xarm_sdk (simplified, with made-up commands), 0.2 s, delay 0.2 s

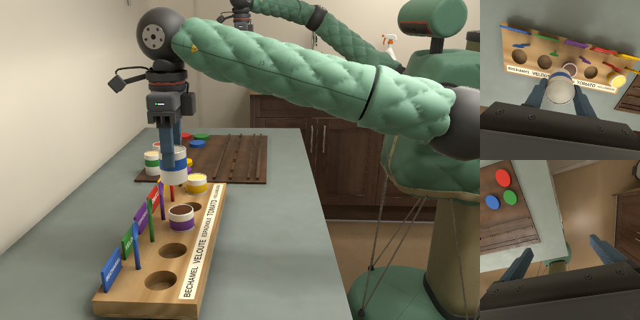R 703 -231 294, 0 0 -100, 0 -100 0, 110. L 769 695 196, 0 0 -100, 0 -100 0, 49. Base. Camera 595 1368 429, 7 -94 -34, -100 -7 -1
right.set_servo_cartesian([702.8, -230.8, 294.1, 179.9, 0.1, 0.0])
right.set_gripper_position(850)
left.set_servo_cartesian([769.0, 695.3, 196.0, 179.8, -0.2, 0.1])
left.set_gripper_position(381)
base.move(0.0, 0.0, 0.0)

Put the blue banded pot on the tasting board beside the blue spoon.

right.set_servo_cartesian([702.8, -230.5, 294.2, 179.9, 0.1, 0.0])
left.set_servo_cartesian([767.8, 781.2, 143.1, 180.1, -0.3, 0.1])
left.set_gripper_position(356)
base.move(0.1, 0.0, 0.0)
